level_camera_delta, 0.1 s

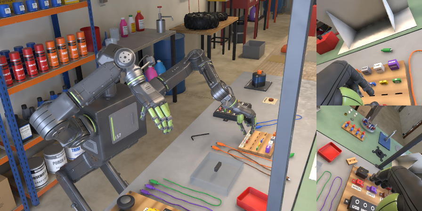R -34 491 893, 0 100 0, 76 0 -65, 96, tips 15 -12 123, 21 106 124, 4 106 125, -13 107 122, -28 104 102. L 363 743 1221, 11 99 -13, -99 12 12, 4, tips 15 -33 124, 16 -61 126, 6 -43 74, -10 -40 66, -21 -39 60. Base. Camera 1676, -2 44 90, 100 5 0

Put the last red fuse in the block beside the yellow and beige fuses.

R500500500t500500500 L500503500509522501501t500500500i500500500m500500500r499500500l500500499 B500500500
